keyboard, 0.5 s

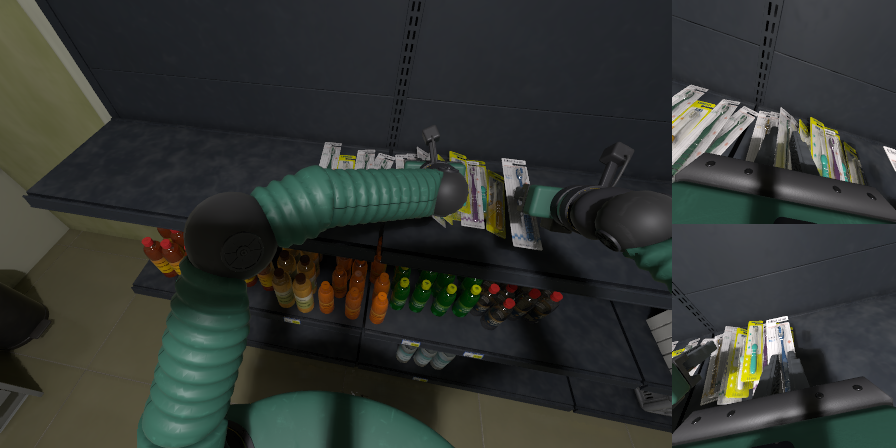R 376 421 412, 15 61 78, 98 0 -18, 15. L 210 454 542, 18 50 85, 98 -8 -17, 22. Base. Head 10 51. Camera 543, 0 78 62, 100 0 0

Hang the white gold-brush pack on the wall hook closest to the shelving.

R> x5 L> a19 r5 s18 k7 q4 j3
